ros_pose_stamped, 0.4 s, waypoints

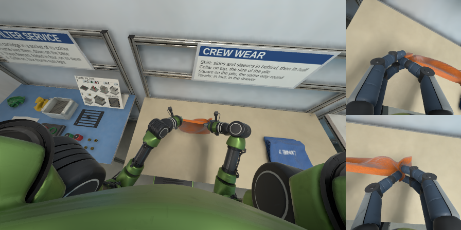R 444 -204 1153, 58 0 -82, 15 -98 11, 0, tips 0 -11 145, 12 3 146, -12 1 146. L 447 24 1166, 58 -1 -82, 25 -95 19, 0, tips 0 -4 142, 12 -4 147, -12 4 142. Base. Head 6 60. Camera 98 6 1828, 49 5 -87, 10 -100 0
right_pose: {position: {x: 0.4436, y: -0.2041, z: 1.1527}, orientation: {x: 0.949, y: 0.090, z: 0.301, w: 0.031}}
right_gripper: {position: 0.0000}
right_thumb: {thumb_x: 0.0000, thumb_y: -0.0108, thumb_z: 0.1447}
right_index: {index_x: 0.0115, index_y: 0.0034, index_z: 0.1462}
right_middle: {middle_x: -0.0115, middle_y: 0.0014, middle_z: 0.1462}
left_pose: {position: {x: 0.4473, y: 0.0240, z: 1.1660}, orientation: {x: 0.941, y: 0.149, z: 0.299, w: 0.052}}
left_gripper: {position: 0.0000}
left_thumb: {thumb_x: 0.0000, thumb_y: -0.0036, thumb_z: 0.1422}
left_index: {index_x: 0.0115, index_y: -0.0036, index_z: 0.1466}
left_middle: {middle_x: -0.0115, middle_y: 0.0041, middle_z: 0.1423}
base: {forward: 0.0000, left: 0.0000, turn_left: 0.000}
head: {pan: 0.099, tilt: 1.051}

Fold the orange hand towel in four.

right_pose: {position: {x: 0.4509, y: -0.2063, z: 1.1687}, orientation: {x: 0.944, y: 0.092, z: 0.315, w: 0.037}}
right_thumb: {thumb_x: 0.0000, thumb_y: 0.0221, thumb_z: 0.1231}
right_index: {index_x: 0.0115, index_y: -0.0216, index_z: 0.1303}
right_middle: {middle_x: -0.0115, middle_y: -0.0245, middle_z: 0.1301}
left_pose: {position: {x: 0.4530, y: 0.0261, z: 1.1819}, orientation: {x: 0.937, y: 0.148, z: 0.311, w: 0.052}}
left_thumb: {thumb_x: 0.0000, thumb_y: -0.0295, thumb_z: 0.1222}
left_index: {index_x: 0.0115, index_y: 0.0244, index_z: 0.1295}
left_middle: {middle_x: -0.0115, middle_y: 0.0201, middle_z: 0.1322}
head: {pan: 0.096, tilt: 1.051}
